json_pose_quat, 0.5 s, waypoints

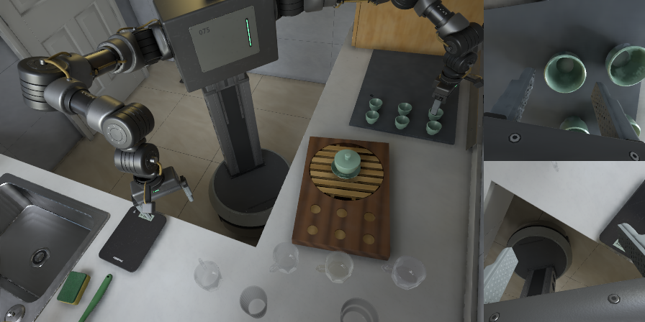R 549 -344 297, 0 0 -100, 0 -100 0, 110. L 436 683 79, 0 0 -100, 42 -91 0, 62. Base. Camera 1067 -204 1010, -62 10 -78, 35 92 -16
{"right": {"position": [0.549, -0.344, 0.297], "rotation": [0.000, -1.000, 0.000, 0.000], "gripper": 0.110}, "left": {"position": [0.436, 0.683, 0.079], "rotation": [0.001, 0.977, 0.213, 0.000], "gripper": 0.062}, "base": [0.000, 0.000, 0.000]}

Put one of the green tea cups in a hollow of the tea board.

{"right": {"position": [0.549, -0.343, 0.297]}, "left": {"position": [0.436, 0.682, 0.042]}}
